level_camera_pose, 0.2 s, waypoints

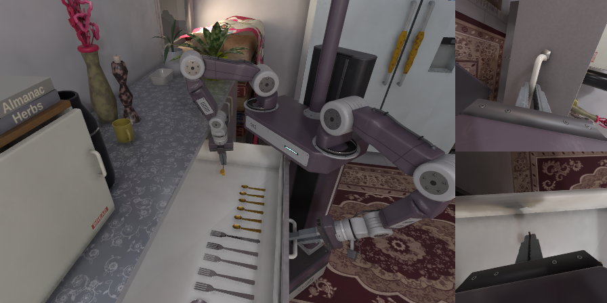R -14 763 1014, 9 98 17, 100 -9 -4, 2. L 233 743 549, -85 50 18, -49 -86 10, 13. Camera 819, 0 57 82, 100 -1 0
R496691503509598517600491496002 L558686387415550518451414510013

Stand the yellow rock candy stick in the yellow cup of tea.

R497683494516598509599484500000 L558686387415550517451414510000
